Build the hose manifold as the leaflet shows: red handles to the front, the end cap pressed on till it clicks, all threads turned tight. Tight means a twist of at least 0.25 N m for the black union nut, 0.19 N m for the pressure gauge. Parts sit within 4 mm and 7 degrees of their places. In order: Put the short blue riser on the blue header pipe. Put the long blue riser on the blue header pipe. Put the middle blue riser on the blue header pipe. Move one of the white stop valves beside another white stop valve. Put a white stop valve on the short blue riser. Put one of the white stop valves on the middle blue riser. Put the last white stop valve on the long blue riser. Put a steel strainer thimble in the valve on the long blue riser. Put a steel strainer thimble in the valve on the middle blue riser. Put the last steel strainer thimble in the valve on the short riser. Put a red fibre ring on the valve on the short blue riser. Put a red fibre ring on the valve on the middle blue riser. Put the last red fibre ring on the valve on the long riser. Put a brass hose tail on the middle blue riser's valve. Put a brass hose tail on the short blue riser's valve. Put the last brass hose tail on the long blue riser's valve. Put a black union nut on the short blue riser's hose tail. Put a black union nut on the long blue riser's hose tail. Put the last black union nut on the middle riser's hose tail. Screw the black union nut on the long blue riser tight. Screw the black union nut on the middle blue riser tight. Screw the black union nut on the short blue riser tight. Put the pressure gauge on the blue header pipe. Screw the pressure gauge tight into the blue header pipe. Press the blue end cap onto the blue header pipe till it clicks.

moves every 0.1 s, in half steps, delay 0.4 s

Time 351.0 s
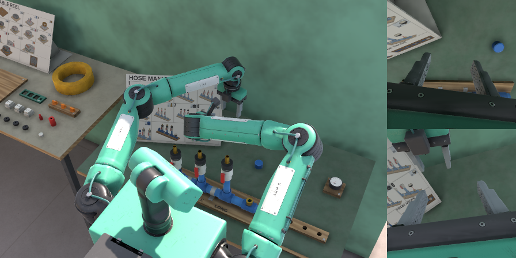C546 R520792543548560564580501440080e572739460 L523811578500600499581500442065e440761538

R599544492483512517500
R598544485483512517500
R599544478483514517500
R596544472483512517500
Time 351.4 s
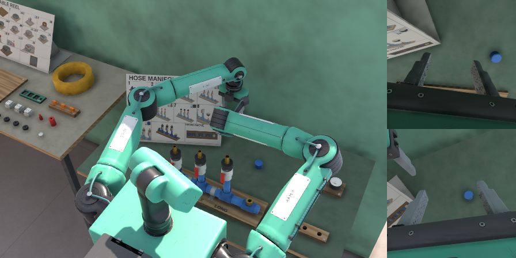C546 R542802544545574550574500433080e585747453 L524812579500600500583500445065e441762538

R595544465484512518500
R593542461484512518500
R591542458484512518500
R589542456484514518500
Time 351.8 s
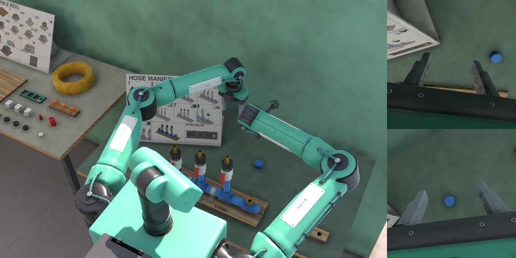C546 R564812541539585535567500426080e596754445 L524812579500600500583500445065e441762538

R589540456486514520500
R588540455486512520500
R589542454486512520500
R588544455486512520500
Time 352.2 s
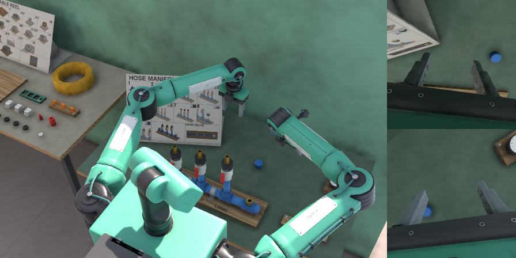C546 R584823532528594521560500420080e606762434 L524812579500600500583500445065e441762538

R584542459489512520500
R575544462490512518500
R555544470491510514500
R537538480494508511500
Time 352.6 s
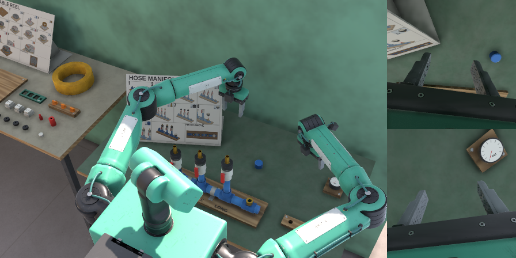C546 R604832523515599509552500415080e611769426 L525812579500600500583500445065e441762538

R516522490497504506500
hold
hold
R499496499
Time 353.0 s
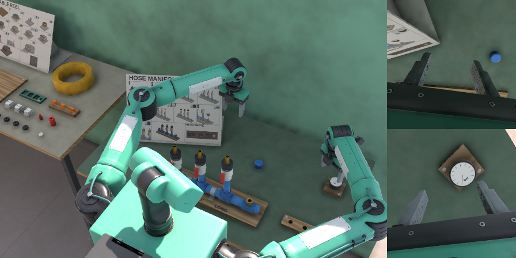C546 R619842516502600501546500411080e613776423 L525812579500600500583500445065e441762538

hold
hold
R496498501 L496498501
hold
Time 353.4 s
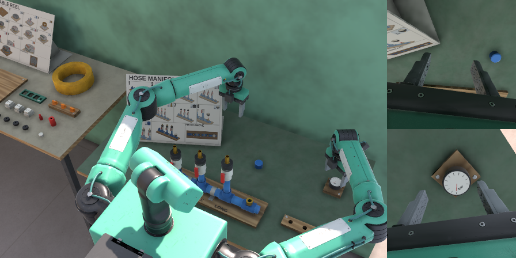C546 R620844515500600500544500410080e613776422 L525812579500600500583500445065e441762538

hold
hold
R504516490
R510536484
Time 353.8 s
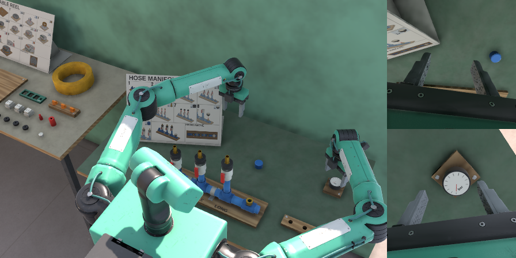C546 R620844515500600500545500410080e613776423 L524812579500600500583500445065e441762538

R507542487
R501534496e497512511
R499518499
R499502499500500500500
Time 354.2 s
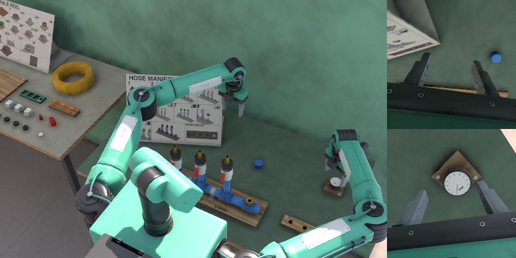C546 R621847514500600500544500410080e614778422 L524812579500600500583500445065e441762538

L496498499
R497496500500500500460
R497498500500500500460
R496498499500500500460
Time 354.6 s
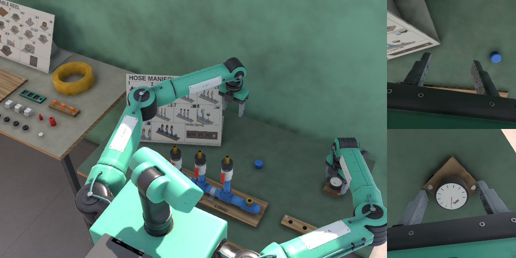C546 R622853513500600500545500410080e614779422 L524812579500600500583500445065e441762538

R497498497500500500460
R499496499500500500490
R499496499500500500490
R497496500500500500490
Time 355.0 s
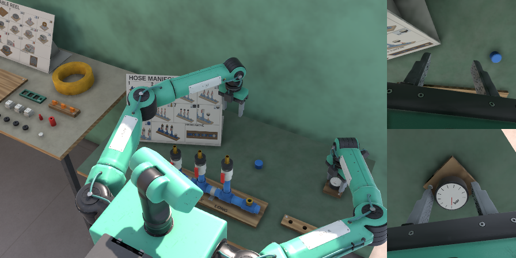C546 R622853513500600500544500410049e614779422 L524812579500600500583500445065e441762538

hold
hold
hold
hold
hold
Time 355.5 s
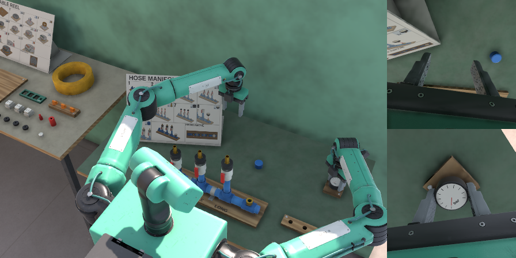C546 R622853513500600500544500410048e614780422 L524812579500600500583500445065e441762538

hold
R496496499
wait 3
R499466499 L510516482503506497500
R493436496500504500500 L526534463504514496500e507508499
R463430486500520500500 L537546449507522496500e511514497
R429442474500538500500 L545552441510526493500
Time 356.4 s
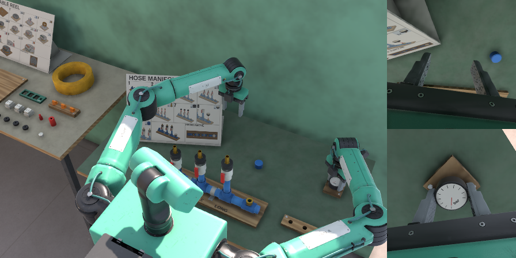C546 R622853513500600500545500410048e614779422 L524812579500600500583500445065e441762538

R405458467500550500500 L550560437509528492500
R395474466500554500500 L550560437507528490500
R393484463499554501500 L548562438507528490500
R390486463500554503500 L550562437507528490500
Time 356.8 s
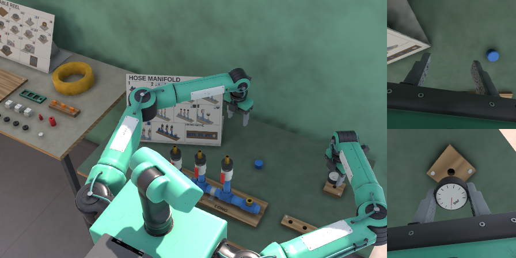C546 R614840511500600500531500405048e615773418 L532822570504600505574501433065e441764538

R391486461500552503500e497482503 L545560441506526489500
R391486461499552501500e496480507 L538558448504524490500
R390486463499554501500 L528552460506520492500
R390486463500554500500 L518544473504514493500
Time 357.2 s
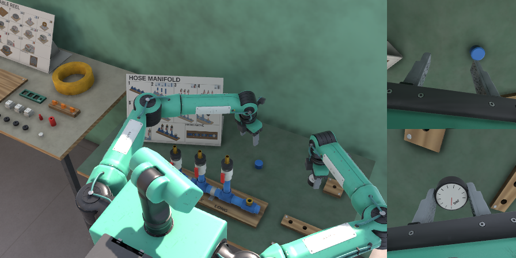C546 R592836503500600500491500400048e616770414 L544836556512599509559501419065e446771537

R388486461500554500500 L507524487501508496500
R391486461500552503500
R395486463500550503500
R401488466499548501500e479482544 L499496499
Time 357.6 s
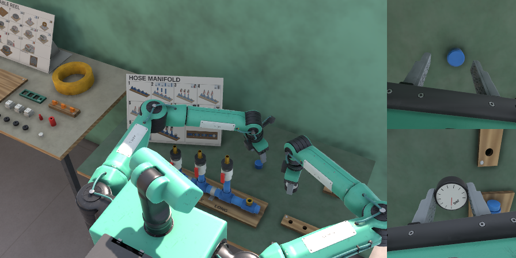C546 R569833495501600500453501412048e615766416 L551848548519598511546501411065e449777536

R418490471499540501500e477478540
R436490479500532500500e483486531
R465494487500518500500
hold
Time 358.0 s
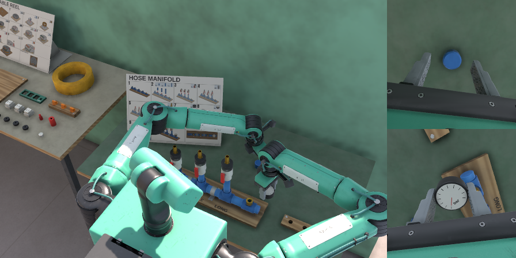C546 R547831488500600500423500436048e612763423 L551849547520597510545500411065e449778536

hold
hold
hold
hold
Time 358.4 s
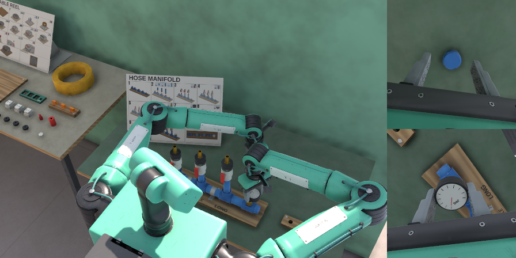C546 R538830485500600500415500448048e609761427 L551849547520597510545500411065e449778536

R490504510
R486510520
R486516523
R489520517
R494520508
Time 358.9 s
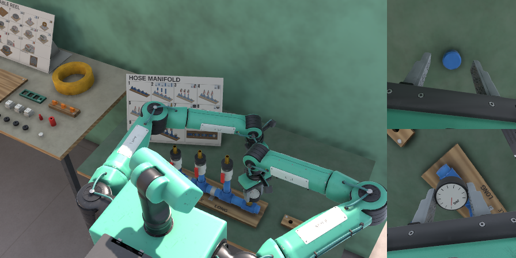C546 R538830485500600500415500448048e609761428 L551849547520597510545500411065e449778536

R496518501
R497516497
R499516499
R499510499
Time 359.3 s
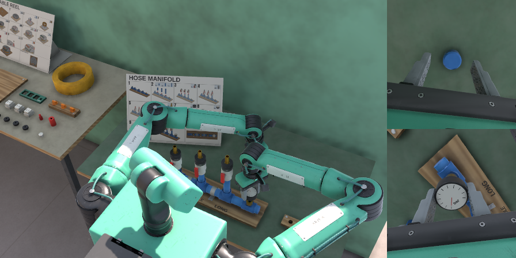C546 R536834489500600500415500448048e607764433 L551849547520597510545500411065e449778536

hold
hold
R497500497500542500500
R497500497500586500500e497494503
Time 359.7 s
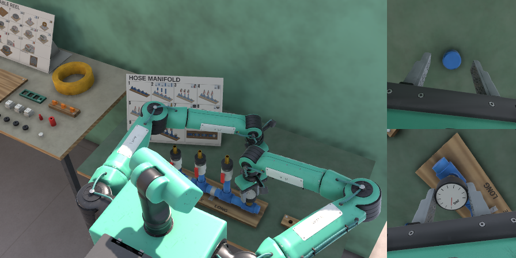C546 R536838490500600500415500448048e607766433 L551849547520597510545500411065e449778536

R497500497500602500500
R499500499500602500500
R499500499500602500500
R499500499500604500500e499494501
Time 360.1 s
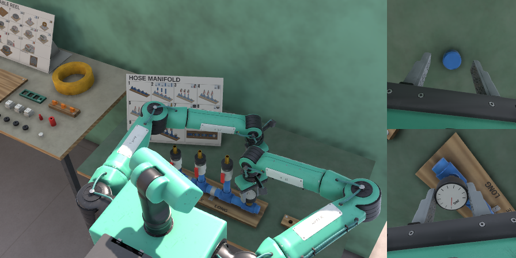C546 R536838490500600500405500467048e607765433 L551849547520597510545500411065e449778536

R499500499500602500500
R499500499500602500500
R499500499501602501500e500498500
R499498499501602501500
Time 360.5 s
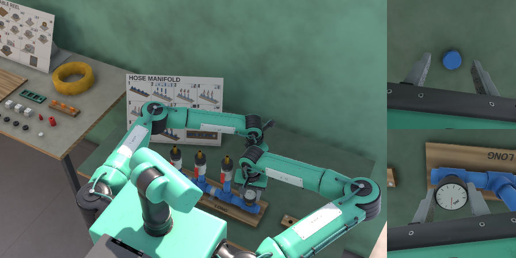C546 R536838490500600500410500543048e606764433 L551849547520597510545500411065e449778536

R499498499501602501500
R499498499501596501500e497494500
R499494499500560500500
R499488499500520500500
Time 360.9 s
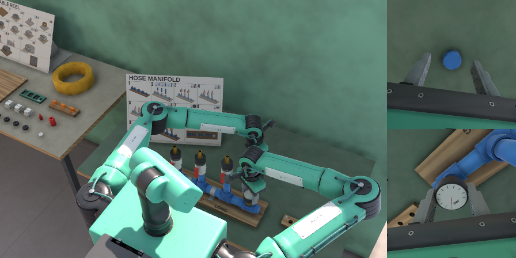C546 R536838490500600500465500594048e606763433 L551849547520597510545500411065e449778536

hold
hold
R499492499
R499496499500500500514
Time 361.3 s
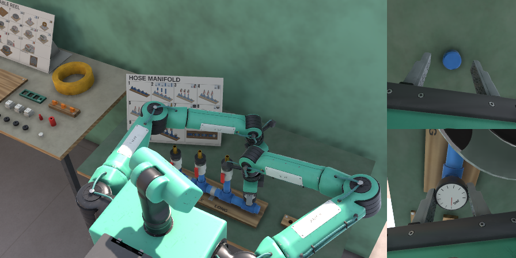C546 R536838490500600499519501598048e606761433 L551849547520597510545500411065e449778536

hold
hold
hold
R499500499500492500500
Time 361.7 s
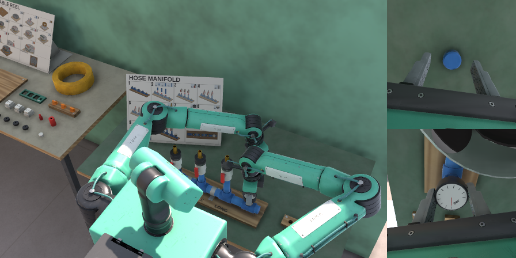C546 R536838490500600500520500598059e606761433 L551849547520597510545500411065e449778536

R497498497500456500500
R497498497500418500500
R499498499501400499500
R499500499501396499500e501508501
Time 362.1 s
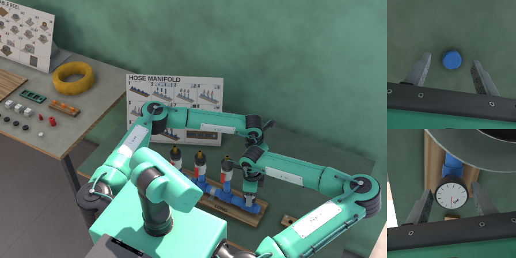C546 R536838490500600499518501598062e606761433 L551849547520597510545500411065e449778536

R499498499500396500500
R497498500500398500500
R497498500500398500500e499502501
R499498499500398500500
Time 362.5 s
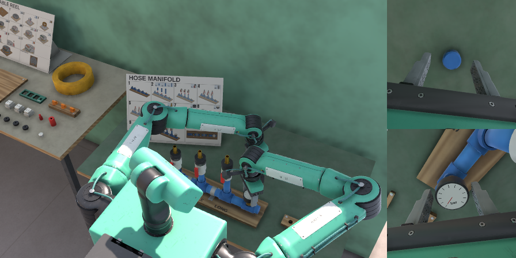C546 R536838489500600500451500587062e606763433 L551849547520597510545500411065e449778536

R499498499500398500500
R499498499500396500500
R499500499501398499500e503508500
R499498499501404499500
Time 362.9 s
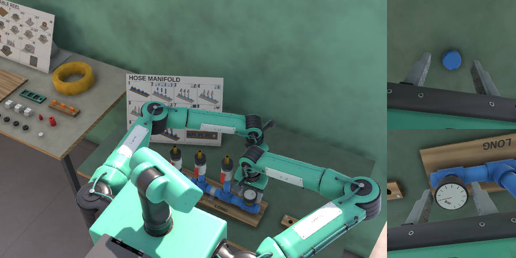C546 R536838489500600499404500529062e607764433 L551849547520597510545500411065e449778536

R497498500500440500500
hold
R499498499
R499498499500500500483
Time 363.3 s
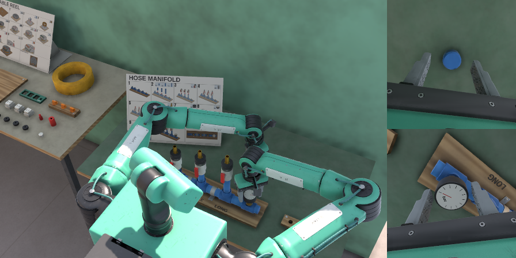C546 R536838489500600500411500455062e607765433 L551849547520597510545500411065e449778536

hold
hold
R497498497500502500494
R497498497500508500500
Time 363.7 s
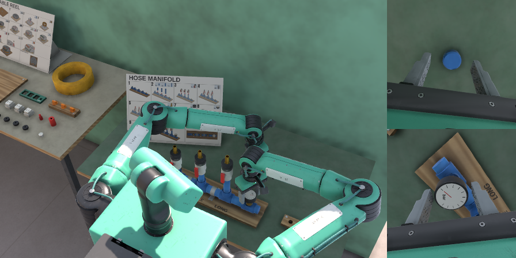C546 R536838490500600500416500446052e607766433 L551849547520597510545500411065e449778536

R497498497500542500500e499496501
R497498497500582500500
R497498497500600500500
R497498497500604500500e497494503
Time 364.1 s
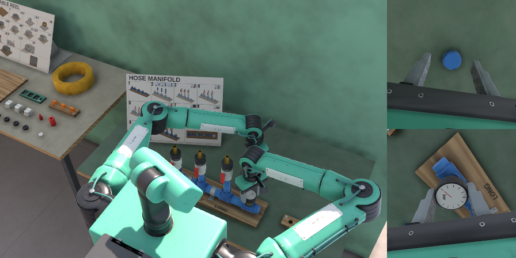C546 R536838490500600500414500449049e607766433 L551849547520597510545500411065e449778536

R499498499500604500500
R499498499500602500500
R499498499500602500500e499496501
R499498499500602500500
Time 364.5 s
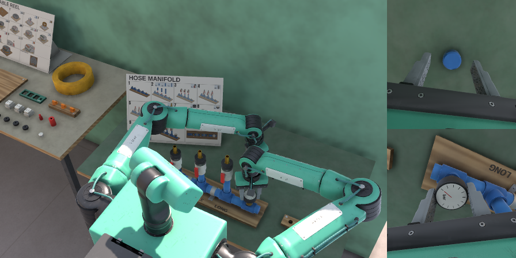C546 R536838490500600500401500514049e607764433 L551849547520597510545500411065e449778536

R499498499500604500500
R499498499500604500500e499494501
R499498499500604500500
R499498499500596500500
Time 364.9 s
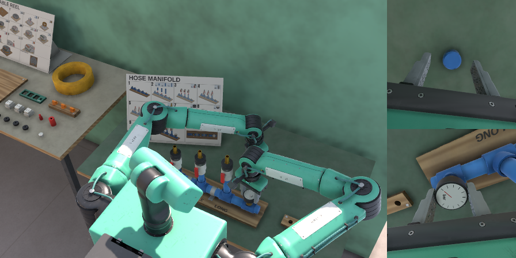C546 R536838490500600500439500579049e606763433 L551849547520597510545500411065e449778536

R499498499501560501500
hold
R499498499500504500500
hold
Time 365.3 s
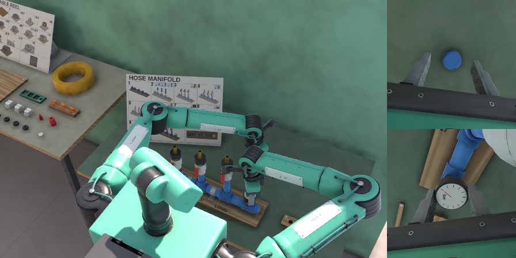C546 R536838490500600500510500599049e606762433 L551849547520597510545500411065e449778536

hold
hold
hold
R500500497
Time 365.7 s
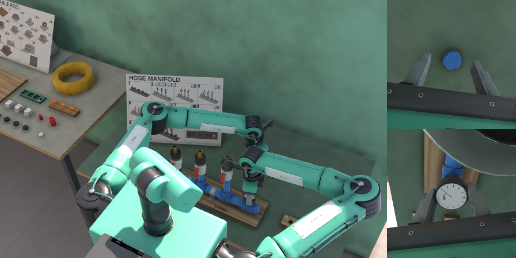C546 R536838490500600500520500598049e606762433 L551849547520597510545500411065e449778536

hold
hold
R500500497500500500514
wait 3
R497498500500476500500e499496501
R497498500500434500500
R499498499501408499500
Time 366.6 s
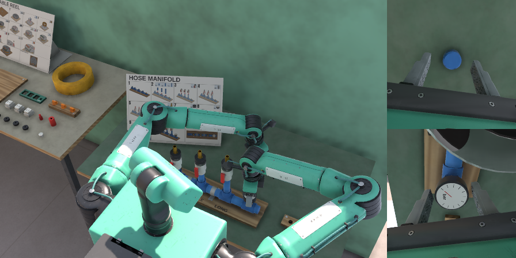C546 R536839489500600500520500598063e606762433 L551849547520597510545500411065e449778536

R499498499501398499500
R499498499500398500500e500508503
R499498499500396500500
R497498497500396500500
